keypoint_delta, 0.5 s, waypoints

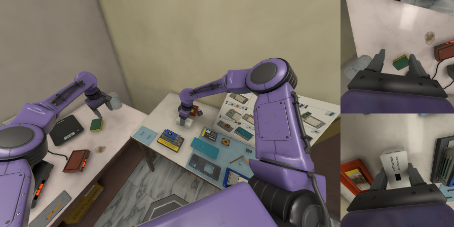R 94 589 467, 0 100 0, -48 0 -87, 55. L -388 498 458, 0 100 0, -49 0 -87, 65. Base. Head -18 48. Camera 628, 0 74 67, 100 0 0

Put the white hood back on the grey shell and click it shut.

R483423481506497497514503513 L500500500
